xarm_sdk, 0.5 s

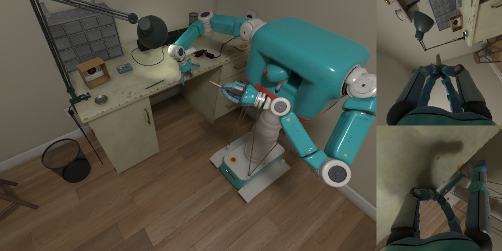R 256 -498 757, -44 6 -90, -14 98 13, 0, tips 0 -9 117, 83 0 119, 0 2 119, -76 0 122. L 407 -54 1025, 48 -87 3, -36 -23 -91, 4, tips 0 8 122, 5 0 122, 0 -9 123, -5 0 123. Camera 881 372 1540, -37 -52 -77, -82 57 1
right.set_servo_cartesian([256.4, -498.2, 757.5, 171.5, -25.2, -168.5])
right.set_gripper_position(0)
right.move_thumb(0.0, -8.6, 116.9)
right.move_index(82.7, 0.0, 119.0)
right.move_middle(0.0, 1.6, 118.6)
right.move_ring(-75.8, 0.0, 121.9)
left.set_servo_cartesian([407.4, -53.9, 1025.4, -88.2, -25.1, -151.8])
left.set_gripper_position(24)
left.move_thumb(0.0, 8.3, 122.3)
left.move_index(5.2, 0.0, 122.0)
left.move_middle(0.0, -8.6, 122.8)
left.move_ring(-4.7, 0.0, 122.8)

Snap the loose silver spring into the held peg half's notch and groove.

right.set_servo_cartesian([256.5, -498.7, 753.6, 171.5, -25.2, -168.5])
right.move_thumb(0.0, -8.3, 116.3)
right.move_index(84.6, 0.0, 116.8)
right.move_middle(0.0, -3.2, 115.5)
right.move_ring(-75.6, 0.0, 122.1)
left.set_servo_cartesian([407.6, -53.9, 1025.3, -88.1, -25.0, -151.8])
left.set_gripper_position(0)
left.move_thumb(0.0, -17.6, 102.3)
left.move_index(-22.8, 2.0, 98.0)
left.move_middle(1.0, 26.4, 91.7)
left.move_ring(27.3, 2.0, 93.8)
